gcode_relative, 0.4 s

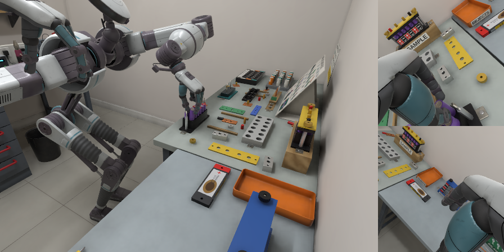R 341 -542 1161, 1 0 -100, 100 1 1, 119, tips 21 -14 152, 30 130 154, 6 130 155. L 584 -126 900, 4 3 -100, -95 30 -3, 7, tips 22 -39 153, 24 -77 155, 9 -55 79. Base. Camera 733 -971 1296, -16 86 -49, 98 20 2

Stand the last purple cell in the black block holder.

T2 G91 G1 X0.0 Y0.0 Z0.0 A0.0 B0.0 C0.0 S17.3
T2 M100 (thumb) -0.1 7.1 -0.1
T2 M100 (index) -1.0 -5.3 -1.0
T2 M100 (middle) 0.0 1.1 6.5
